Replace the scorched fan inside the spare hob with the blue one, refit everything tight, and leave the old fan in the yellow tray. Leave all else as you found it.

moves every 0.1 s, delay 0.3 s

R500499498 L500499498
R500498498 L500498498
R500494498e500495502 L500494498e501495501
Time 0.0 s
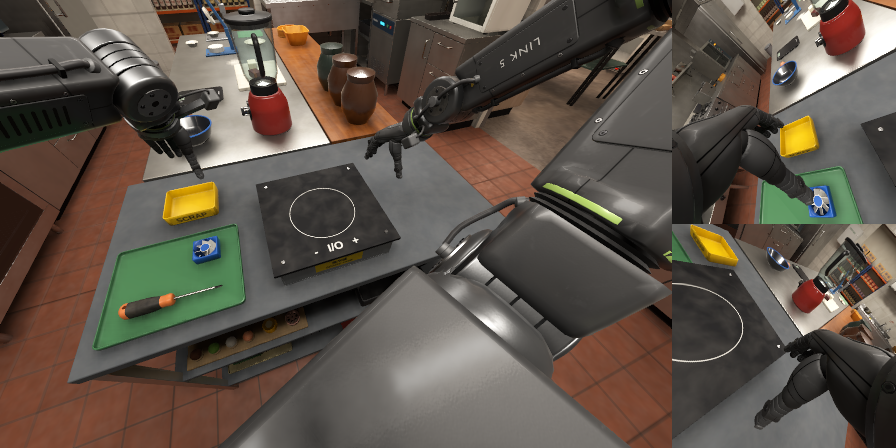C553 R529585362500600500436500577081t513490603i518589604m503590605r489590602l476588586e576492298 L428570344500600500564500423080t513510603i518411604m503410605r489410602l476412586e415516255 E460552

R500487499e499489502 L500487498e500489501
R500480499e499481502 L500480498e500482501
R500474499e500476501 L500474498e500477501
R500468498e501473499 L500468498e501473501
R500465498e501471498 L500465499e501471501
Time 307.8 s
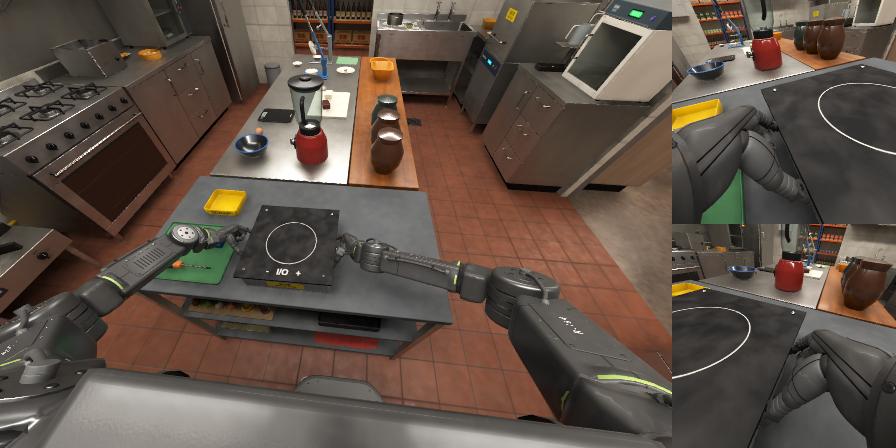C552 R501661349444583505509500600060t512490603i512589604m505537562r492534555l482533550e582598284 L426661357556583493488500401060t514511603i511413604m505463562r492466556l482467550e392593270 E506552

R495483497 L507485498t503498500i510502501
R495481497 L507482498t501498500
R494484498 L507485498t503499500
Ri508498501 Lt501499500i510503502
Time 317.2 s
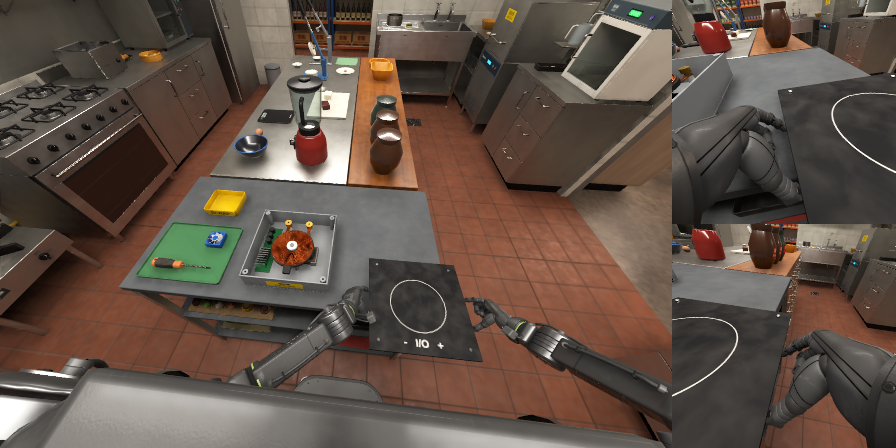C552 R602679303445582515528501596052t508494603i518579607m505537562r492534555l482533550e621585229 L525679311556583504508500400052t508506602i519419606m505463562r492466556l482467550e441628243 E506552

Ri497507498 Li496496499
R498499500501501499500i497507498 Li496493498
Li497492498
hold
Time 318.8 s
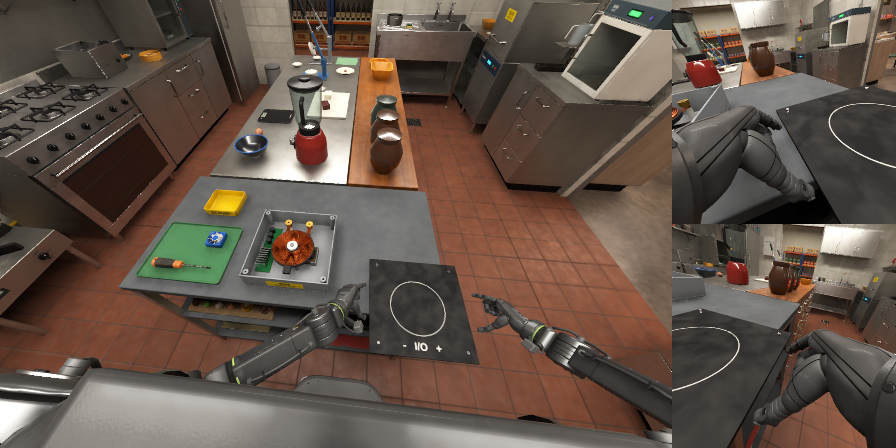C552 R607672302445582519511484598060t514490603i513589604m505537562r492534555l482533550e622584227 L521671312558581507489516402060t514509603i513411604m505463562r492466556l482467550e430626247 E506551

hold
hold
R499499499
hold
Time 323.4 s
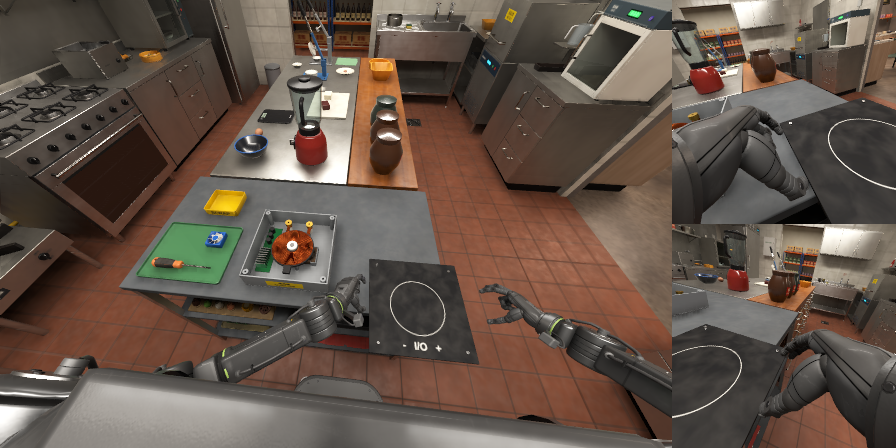C552 R606657302446582519511485598069t512500605i520579605m505584605r492534555l482533550e624575219 L520659312557582506489515402042t513498601i513425600m505463562r492466556l482467550e425624251 E506552

R433476507502497499500t500503500i500495500m500495500 L479466507502508506500t500497497i500502499
R431477507502497499500t500503500i500495500m500495500 L473471509503511508500t501484494i502515494m500500499r500500499l501500499
R431478508502497499500t500503500i500495500m500495500 L468475511503512510500t503468488i505529486m500500497r500500498l501500498
R431478508502497499500t500503500i500495500m500495500 L464478513503513511500t500504498i500496498m500500501r500500501l500500501
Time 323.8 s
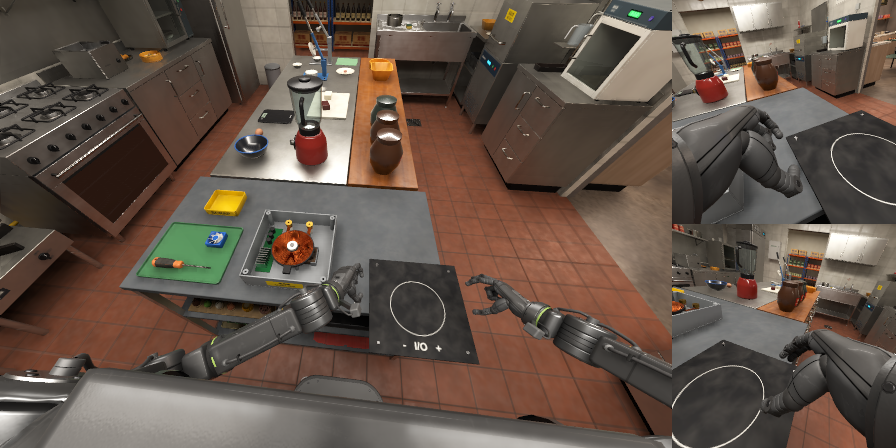C552 R589646304447583518508483598060t512503605i520573605m505578605r492534555l482533550e626568219 L517645313556583505487515402027t513488595i513433594m505464562r492466555l482467550e421622256 E506551

R431478508502497499500t500503500i500495500m500495500 L462480514503513511500
R431478507502497499500t500503500i500495500m500495500 L462481514502513511500m500500502
R430478507502496499500t500504500i500495500m500495500 L461482514502513511500
R430478507i500495500m501495500 L461481513503513511500
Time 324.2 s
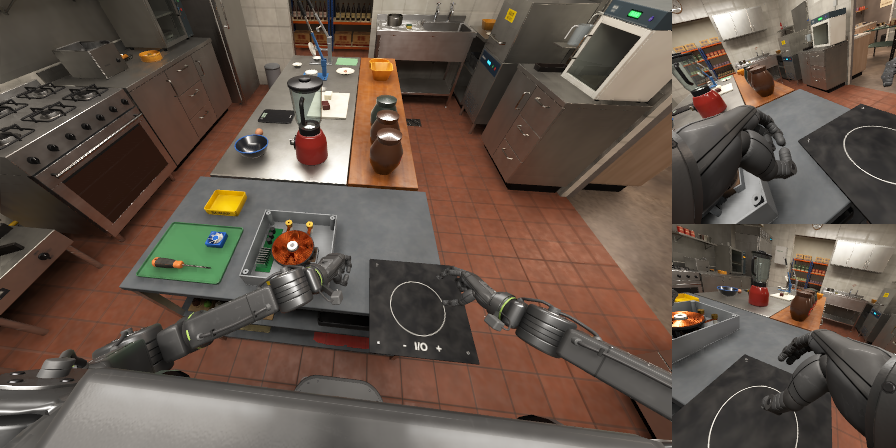C552 R568639307447583518505482598051t512506605i520567605m505573605r492534555l482533550e626572220 L507638317547588502472516405006t514474589i516447589m505464561r492466554l482467549e411615265 E506552

R430478507501496499500t500504500i500495500m501495500 L461482513503513511500
R431478507501496499500t500504500i500495500m500495500e467553532 L461482513503513511500
R431478507502496499500t500504500i500495500m500495500e461552536 L461482514503513511500
R431478507502497499500t500505500i500495500m500495500e454550539 L462481514503513510500
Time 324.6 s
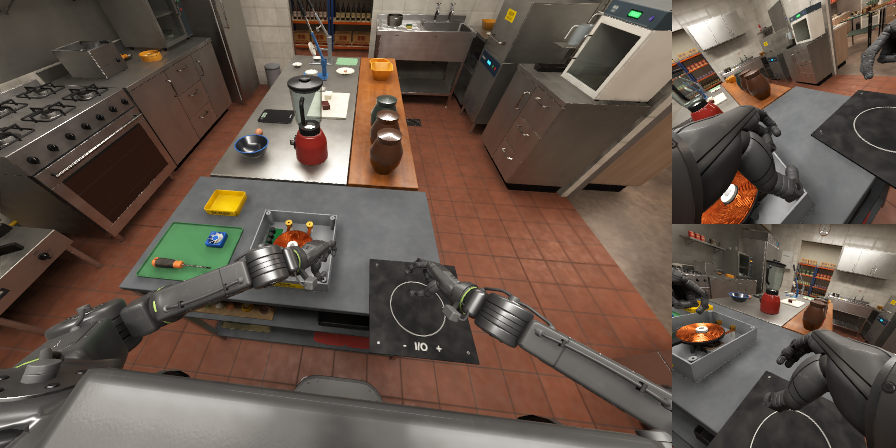C552 R546633310448583518502480598041t512510605i520561605m505567606r492534555l482533550e621586226 L495632321536593498457515411029t513489591i513432591m505464562r492466556l482467550e400603272 E506552

R432478507502497498500t500505500i500495500m500495500 L462481514502513510500
R432478507502497498500t500505500i500495500m500494500 L462481513502513511500
R432478507502497498500t500506500i500494500m500494500 L462482513503513511500
R432478507502497499500t500506500i500494500m500494500 L462482513503513511500
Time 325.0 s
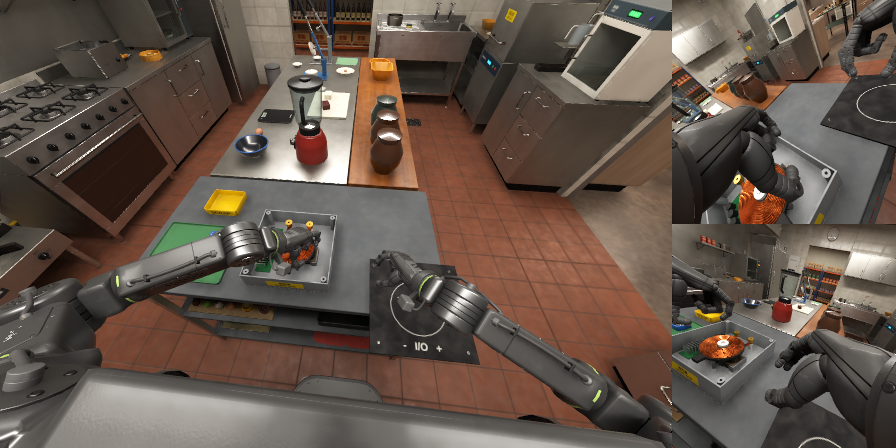C552 R524626313449584518498478598030t512515605i520555605m505560605r492534555l482533550e610603236 L482626326524597497443512419029t513489591i513432591m505464562r492466556l482467550e391590276 E506552

R432478507502497499500t500506500i500494500m500494500 L462482513503513511500
R432478507502497499500t500506500i500494500m500494500e433514542 L462482513503513511500
R436479506502497499500t500506500i500494500m500494500 L465483512503513510500
R454484504t500506500m500494500 L475487508502509507500
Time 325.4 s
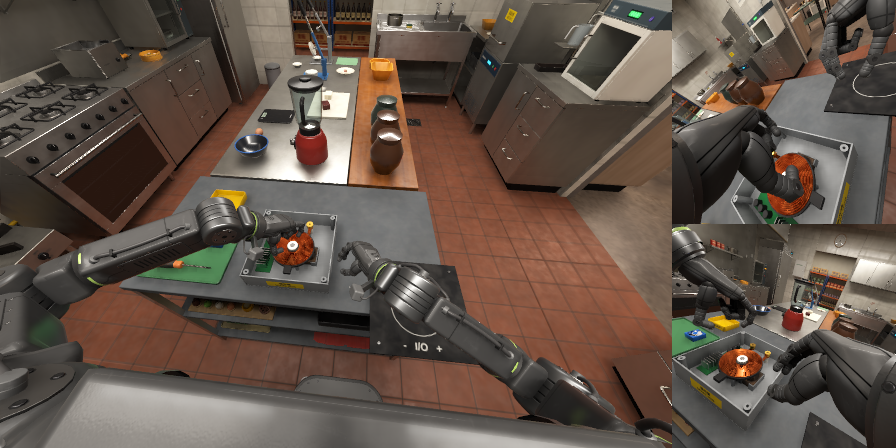C552 R503620316450585518495477597017t513521605i520548606m505553606r492534555l482533550e590616249 L470621331512599498431506428029t513489591i513432591m505464562r492466556l482467550e385579276 E506552

R475491501t500506500m500494500 L487492504501505504500
Rt500506500m500494500
Rt500506500
Rt500506500
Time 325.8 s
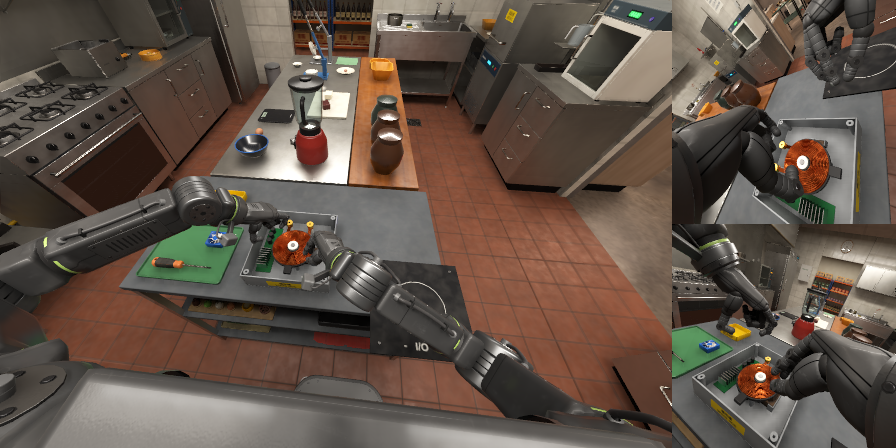C552 R484614318451585518492475597004t513528605i520542606m505546606r492534555l482533550e571619261 L459616334502600500422501438029t513489591i513432591m505464562r492466556l482467550e382572274 E506552

Rt501516494i498493497m499493496l500500499
Rt502521490i497490496m499490494r500500498l500500498
Rt502517492i497492496m499492495
Rt504527484i495486493m499487491r500500497l501500498 L501500498
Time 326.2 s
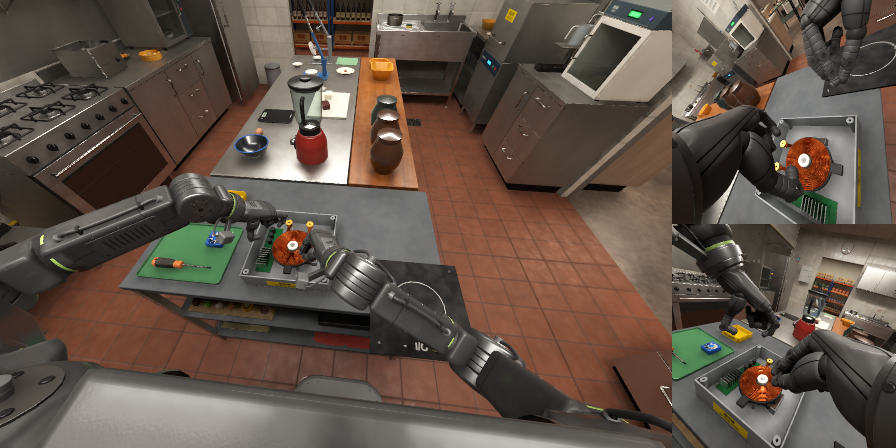C552 R483614318450585518491475596000t513534605i520542606m505542606r492534555l482533550e568619263 L458616335500600500421500438029t513489591i513432591m505464562r492466556l482467550e382571274 E506552

R502500499t504522488i496487494m501490494l501501498 L502500498
Rt501514493i498492496m500495496r500500498
R502500499t499504498i499497499m500499500r500500498l500500498
Rt499498500i500499500m500502501r500500498l500500498
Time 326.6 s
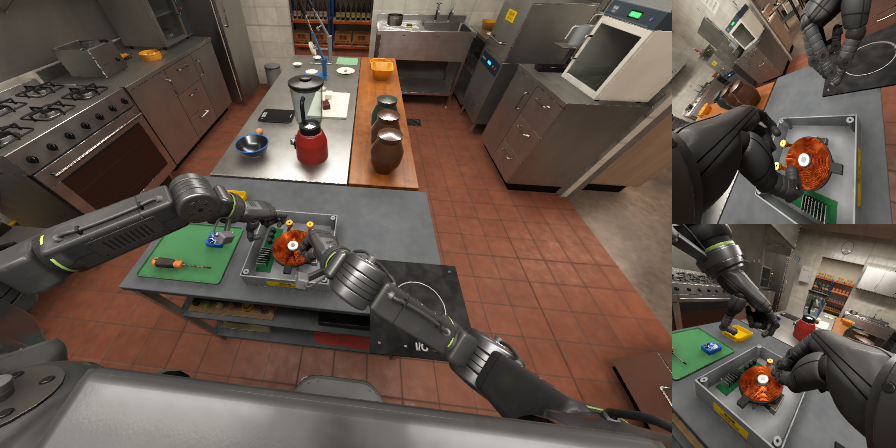C552 R483614318450585518491475596000t513540603i520541605m505538604r492534553l483533548e568619262 L458616335501600500421500438029t513489591i513432591m505464562r492466556l482467550e382571274 E506551

Ri500499500r500500498
Rr499501499l500501499
Rt499500499
Rl500500501 B504501500
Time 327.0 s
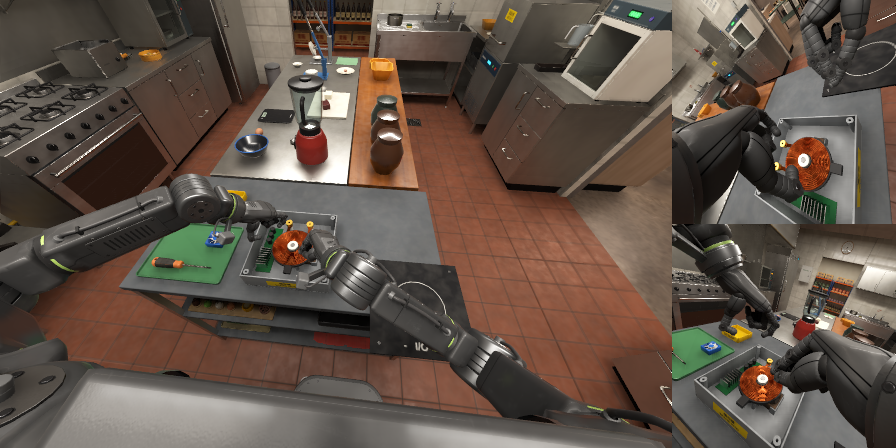C552 R483614318450585518491475596000t513538603i521542606m505540604r492534550l483533545e568619262 L459616335501600500421500438029t513489591i513432591m505464562r492466556l482467550e382571274 E506552

Rr500501501l500500501 B514502499
R501500500m499501501 B527504499
B536506499
B537507499
Rm500501500 B530506499
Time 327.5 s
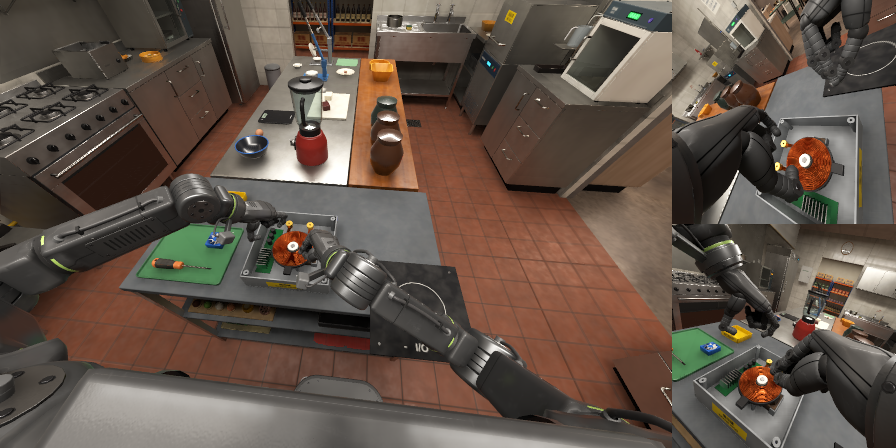C552 R483614319450585518491475596000t513537602i521542606m504540604r491534550l482534545e569619265 L459616336501600500421501438029t513489591i513432591m505464562r492466556l482467550e382571276 E506552

B517503500
hold
hold
hold
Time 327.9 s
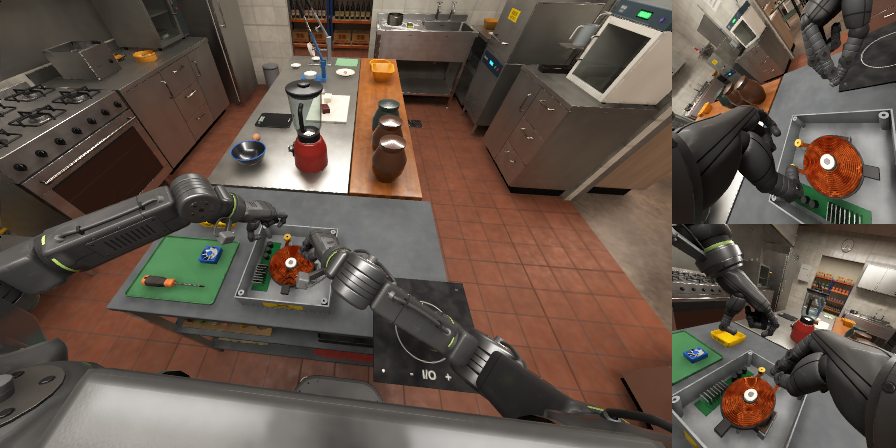C552 R483615318450585517491476597000t513537602i521542606m504540605r492535551l482534546e569619260 L459617334501600499421500438029t513489591i513432591m505464562r492466556l482467550e382571272 E506551

hold
hold
hold
hold
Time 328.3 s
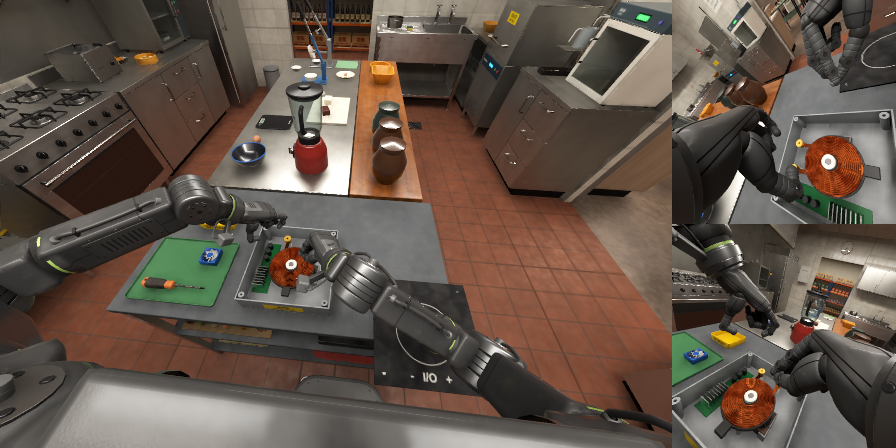C552 R483613318450585518491474596000t513537602i521542606m504540604r492535551l482534546e569620264 L459615335500600501421501438029t513489591i513432591m505464562r492466556l482467550e381571276 E506552

hold
hold
Ri499498499
hold
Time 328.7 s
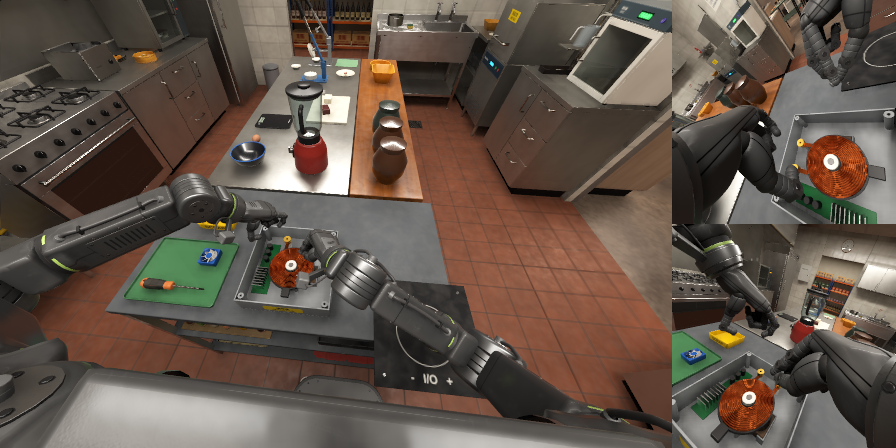C552 R483614318450585517491475597000t513537602i521542606m504540604r492535551l482534546e569619261 L459616334501600500421500438029t513489591i513432591m505464562r492466556l482467550e382571273 E506551

hold
hold
R501500498 L501500498
R501504497e500505500 L501504498e500505500
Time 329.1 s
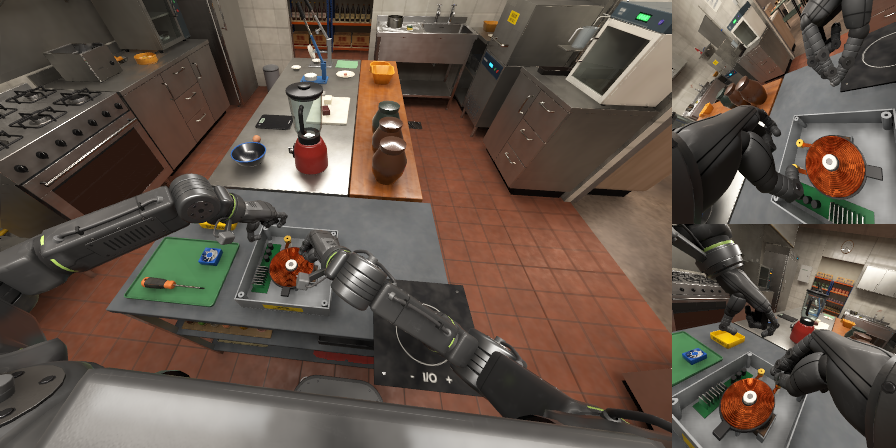C552 R483614318450585518491475596000t513537602i521541605m504540604r492535551l482534546e569619263 L459616335501600500421500438029t513489591i513432591m505464562r492466556l482467550e382571275 E506552

R501512498e500512501 L501511498e500513501
R501521499e500521500 L501521499e501522501
R501529500e501526499 L501529499e501528500
R501532500e501529497 L501532499e501530500
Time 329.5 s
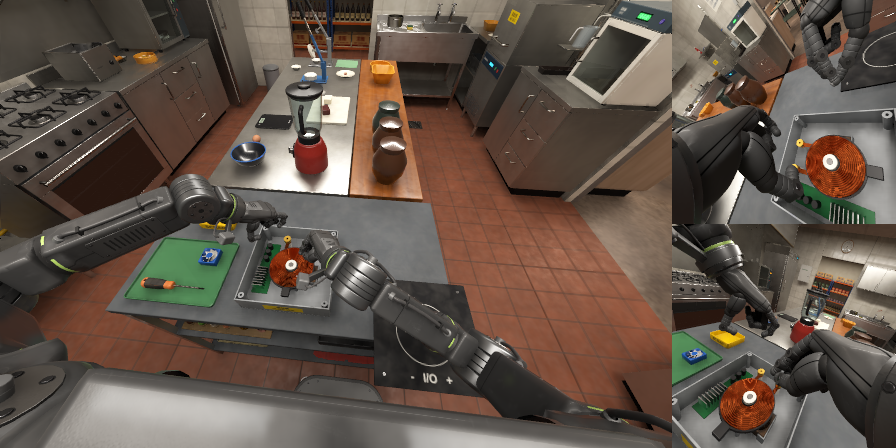C552 R483614318450585518491475596000t513537602i521542605m504540605r492535551l482534546e569619262 L459616335501600500421500438029t513489591i513432591m505464562r492466556l482467550e382571274 E506551

R501531499e501528498 L501530499e501529500
R501529498e500528499 L501528498e501528501
R501527498e500528500 L501527498e500528501
R501527499e500528501 L501527499e500529501
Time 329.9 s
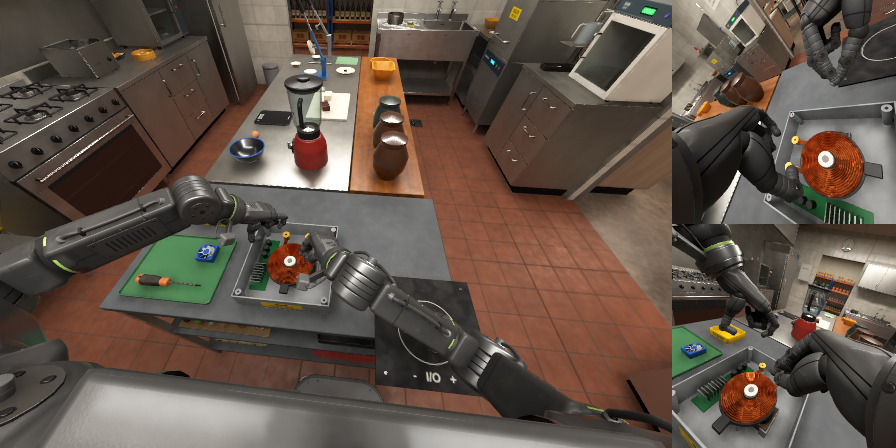C552 R483615318450585517491475596000t513537602i521542605m504540605r492535551l482534546e569620262 L459617335501600500421500438029t513489591i513432591m505464562r492466556l482467550e382572274 E506551

R501527499e500528501 L501527499e500529501
R501524499e499527503 L501524499e500528501
R501517499e498523504 L501518499e500523501
Re498514504
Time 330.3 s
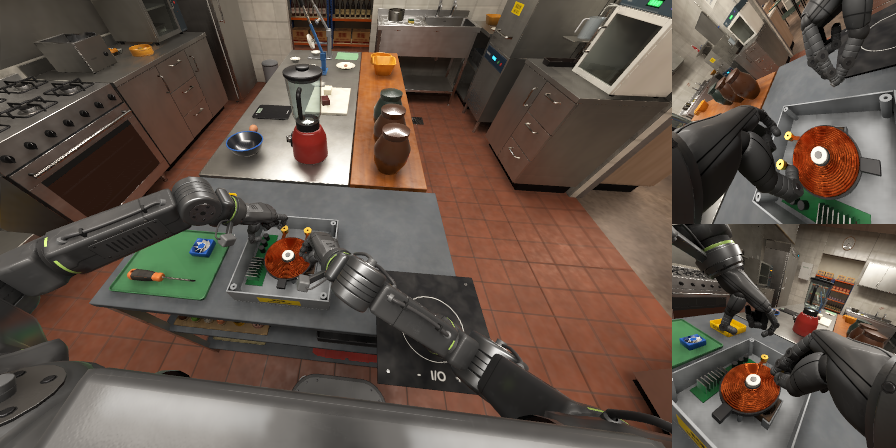C552 R483616318450585518491475596000t513537602i521542605m504540605r492535551l482534546e569620261 L459618335501600500421500438029t513489591i513432591m505464562r492466556l482467550e382572274 E506552

hold
hold
hold
R493511501 L505512500
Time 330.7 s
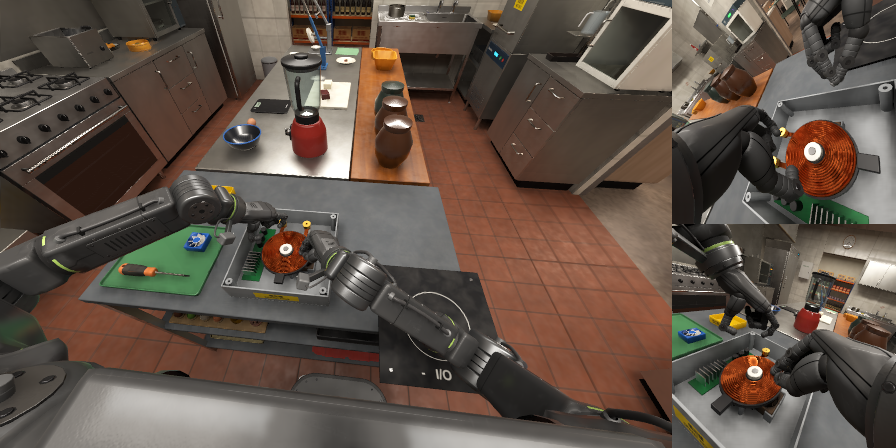C552 R483614318450585518491475596000t513537602i521542605m504540605r492535551l482534546e569619262 L459616335501600500421500438029t513489591i513432591m505464562r492466556l482467550e382571274 E506552

R485522504 L509524502
R479531507 L512534503
R477533508 L512538504
R477534508 L512537503
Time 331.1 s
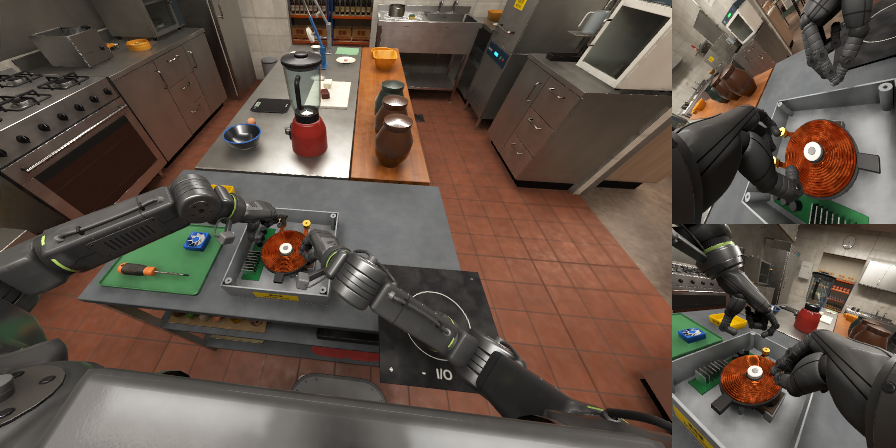C552 R482614319450585518491475596000t513537602i521542605m504540605r492535551l482534546e568619262 L459617335501600500421500438029t513489591i513432591m505464562r492466556l482467550e382572274 E506551

R478533507500499500500 L511535503
R482531505 L509531501
R487527503e492502499 L506527501
R493523501 L503522500
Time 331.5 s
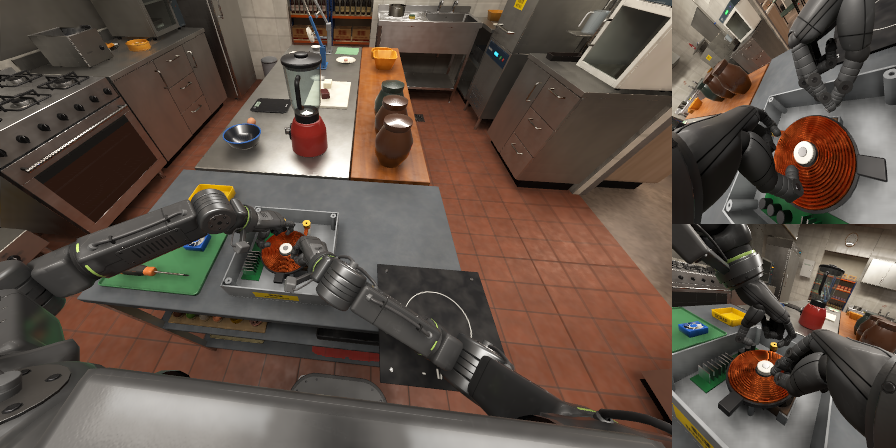C552 R475625321450585517491475596000t513537602i521542605m504540605r492535551l482534546e563621260 L462628336501600500421500438029t513489591i513432591m505464562r492466556l482467550e386578276 E506551

R497518500 L502517499
R500513500 L501512499
R501510499 L501508499
L501504499
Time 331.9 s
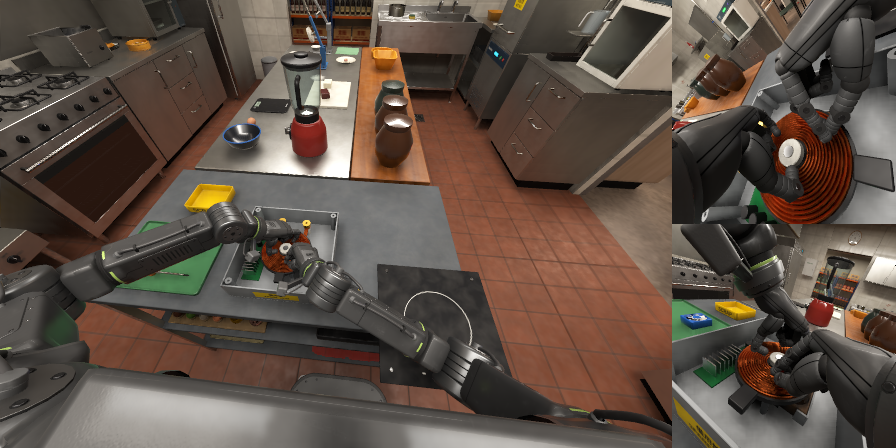C552 R470634323450585517491475596000t513537602i521542605m504540605r492535551l482534546e560622260 L464638337501600500421500438029t513489591i513432591m505464562r492466556l482467550e388583277 E506552

L501502499
Lt500501500
hold
Li499500500
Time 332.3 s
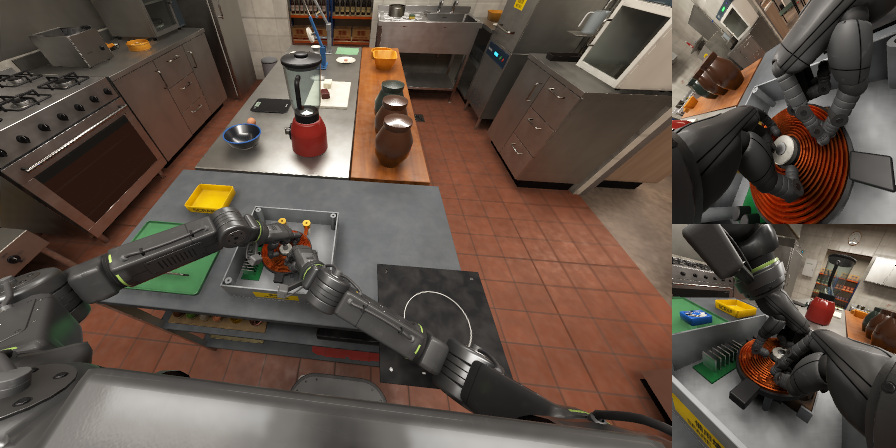C552 R470637323450585517491475596000t513537602i521542605m504541604r492535551l482534546e560622259 L464641337501600500421500438029t513489590i513432591m505464562r492466556l482467550e389584277 E506551

hold
Lt501498500i500503500
Lt501495500i501505500
hold
Rm500500501 Lt501495500i501505500
Li500505500
L501500499
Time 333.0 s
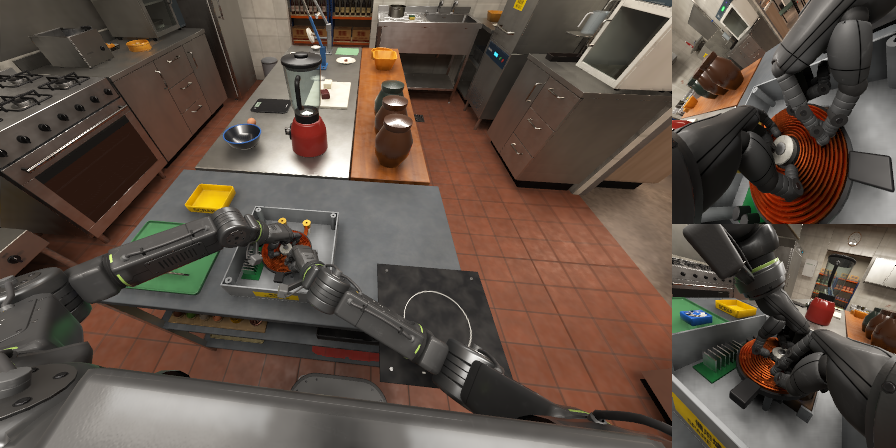C552 R470637324450585517491475596000t513537602i521542605m504541604r492535551l482534546e560622259 L464641338500600500421500438026t513488590i513435591m505464562r492466556l482467550e389584278 E506552

Ri499498499 L501500499i500499500
L500501499t500498500
Lt500497500
Lt501496500
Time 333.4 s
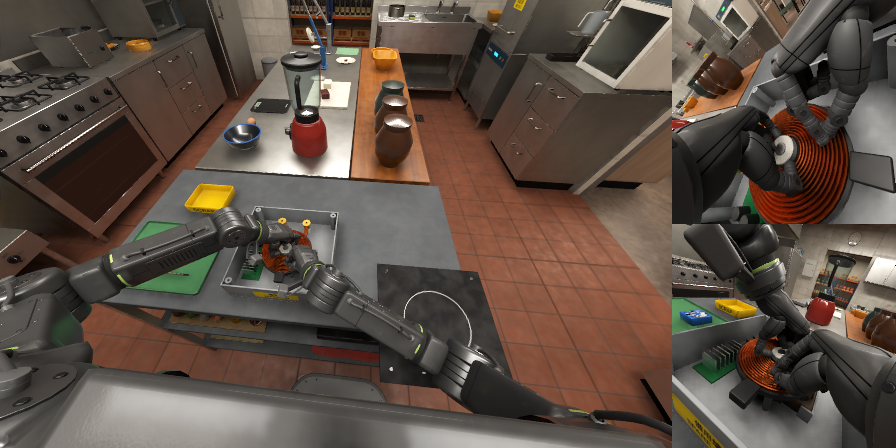C552 R470637324450585517491475596000t513537602i521542605m504540604r492535551l482534546e560622259 L464641338500600500421500438020t514484590i514439591m505464562r492466556l482467550e389584278 E506552

hold
L501502500t501488497i502513496m500500499r500500499l501500499
Lt503475490i505524488m500500497r500500497l501500498
Lt505467482i507530479
L501501499i507529480m500500497l501500498
Lt505467481i507530479m500500497r500500498l501500498
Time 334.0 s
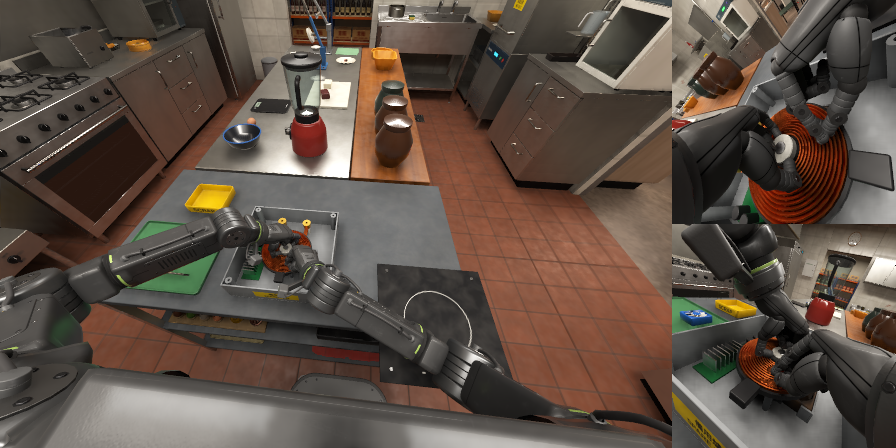C552 R470637324450585517491475596000t513537602i521542605m504541604r492535551l482534546e560622259 L464641338501600500421500438017t514481590i514438590m505464562r492466555l482467550e389584278 E506552

Lr500500498
Lt504469482m501500497r500500498l500500498
hold
Lm500500497r500500498l500500498
hold
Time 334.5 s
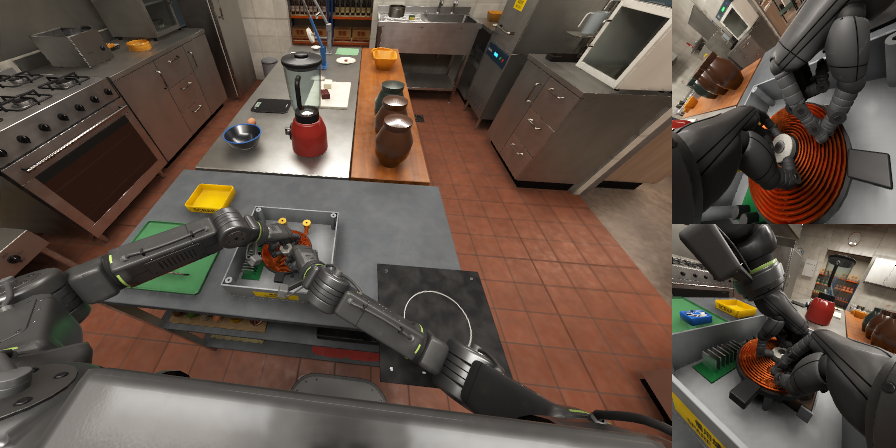C552 R470637324450585518491475596000t513537602i521542605m504541604r492535551l482534546e560622260 L464641338500600500421500438015t514478590i514437590m505464557r492466552l483467547e389584278 E506551

hold
R501505499 L503499501m500499499r500499498l500499499
Rt500500499 L503497501
R501506499 L503496501
L503494500
Ri499498500 L503492500i507532478m500499499r499499499l500499499
L503491500
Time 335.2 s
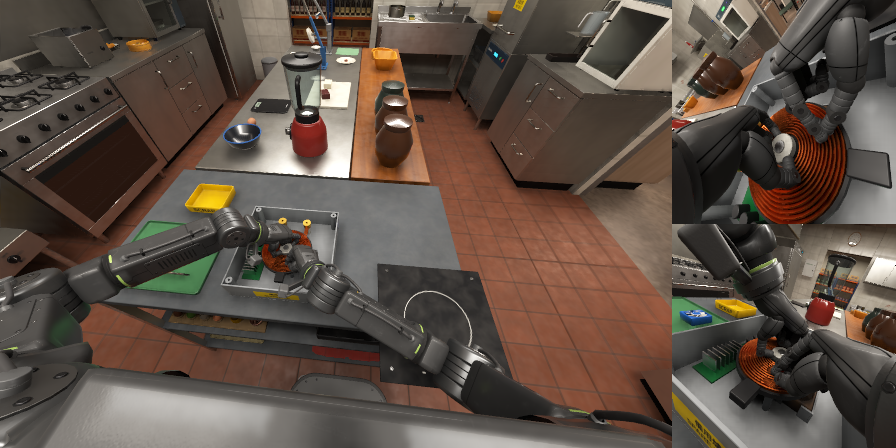C552 R470637324450585518491475596000t513537602i521542605m504541604r492535551l482534546e560622260 L464641337500600500421500438015t514478590i514437590m505463553r492465548l482466544e389584278 E506552

R502507498 L503489501
L502491500
hold
Ri499498499 Lt504472485r500499499
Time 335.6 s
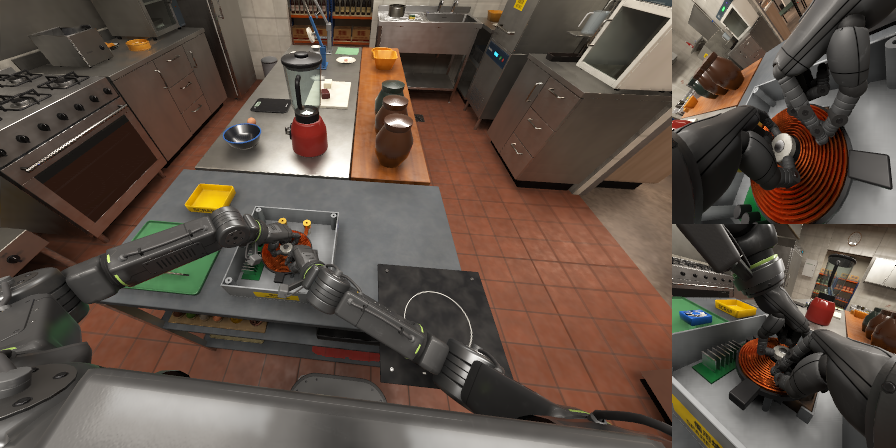C552 R470637324450585518491475596000t513536602i520542605m504540603r492535551l482534546e560622259 L464640337501600500421500438015t514477589i514436591m505462552r491465548l482465543e389584277 E506551

hold
Lt504475487i508535477
hold
L501499500
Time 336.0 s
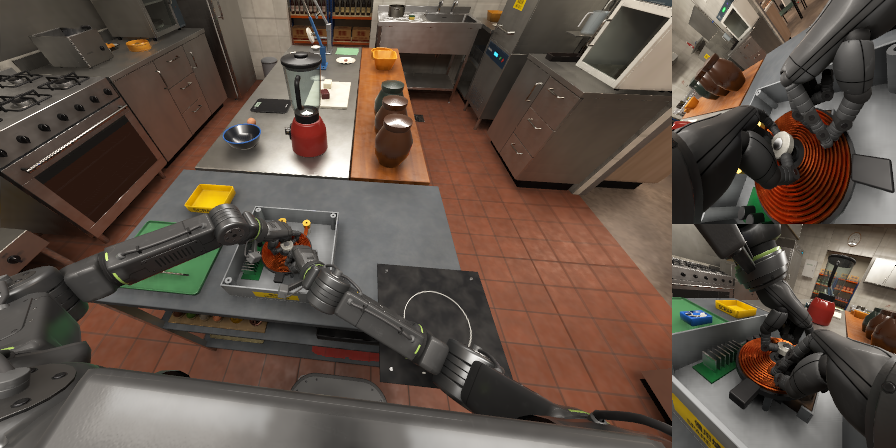C552 R470637324450585518490474596000t513536602i520541605m504540603r492535551l482534546e560622259 L464638337500600500421500438014t514474588i514434590m505462552r491464547l482465543e388583278 E506551

hold
hold
hold
L502499500
hold
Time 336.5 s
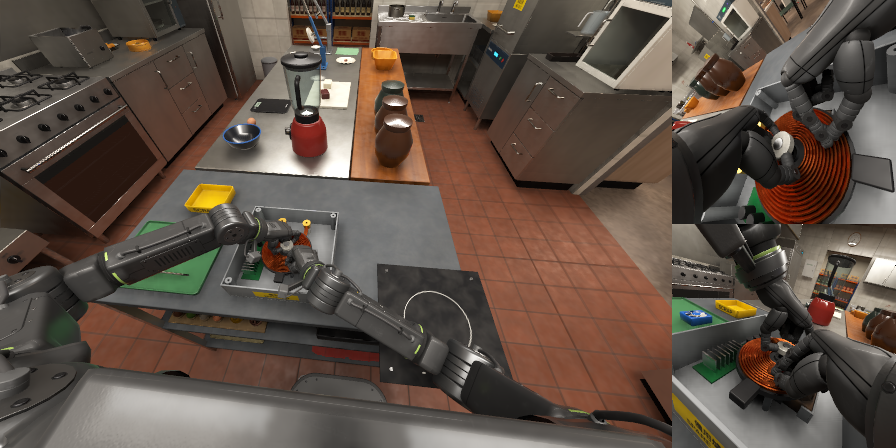C552 R470637324450585518490474596000t513536602i520542605m504540603r492535551l482534546e560622259 L464638338501600500421500438014t515474588i513434590m505462552r491464547l482465543e388583278 E506552

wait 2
R501502498 L502492500
R501497498 L503483501
R501492498 L501473501t502475487i508535476
R501487499 L497467499500499501500
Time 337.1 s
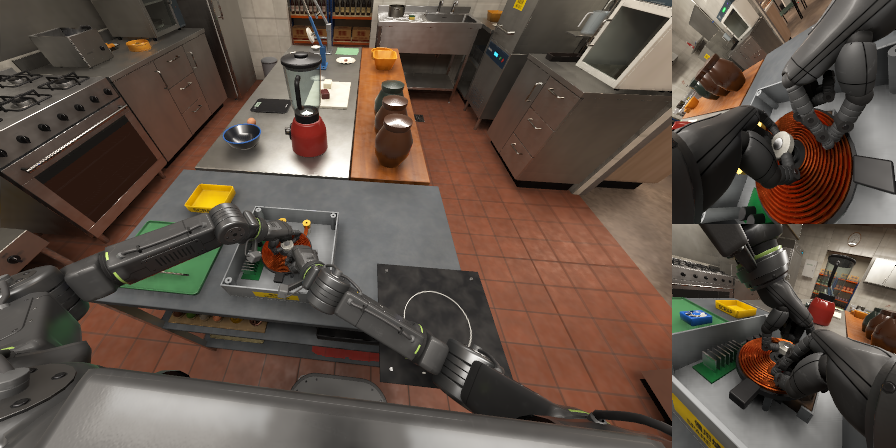C552 R470637324450585518491474596000t513536602i520542605m504540603r492535551l482534546e560622259 L465638338501600500421500438014t515474588i513434590m505462552r491464547l482465543e389583278 E506551

R501482499 L486470494500494501500
R502480498 L474478489500487500500
R503476497 L462488486500481500500
R505473497e502495510 L454494484500477500500
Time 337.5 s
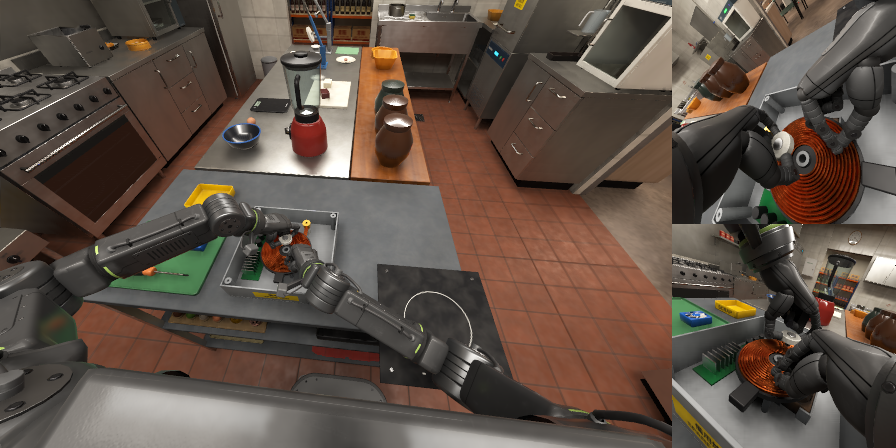C552 R470635323450585517491475596000t513536602i520542605m504540605r492535551l482534546e559622259 L464630338500600500422500438014t514475588i514434590m505462552r491464547l482465543e388581278 E506551

R508470497 L450497482500475500500
R511468496 L448499482500474500500
R516470496499500500500 L448499481500474500500
R521475495498501500500 L447499481500475501500
